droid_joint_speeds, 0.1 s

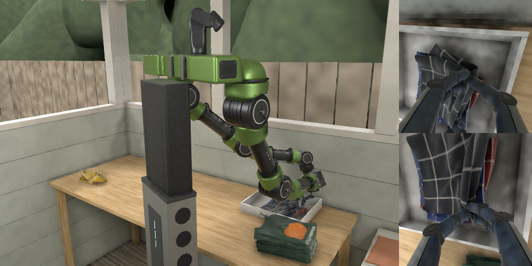R joints -13 24 60 58 -90 73, 563 33 866, 1 33 -94, 40 -87 -30, 1, tips 0 -2 144, 12 11 147, -12 22 145. L joints -16 42 38 14 -61 122, 694 65 875, 0 34 -94, 40 -86 -31, 0, tips 0 13 145, 12 -1 147, -12 -7 145. Torso joints 717. Base. Camera -591 -1079 1659, 48 84 -25, 86 -50 -2

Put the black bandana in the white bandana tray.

[0.00, 0.02, -0.06, 0.00, 0.02, -0.03, 1.00, 0.000, 0.000, 0.000, 0.000, 0.000, 0.000, 0.000, 0.000, 0.000, -0.02, 0.06, -0.12, 0.00, 0.06, 0.00, 1.00, 0.000, 0.000, 0.000, 0.000, 0.000, 0.000, 0.000, 0.000, 0.000, 0.000, 0.000, 0.000, 0.00]
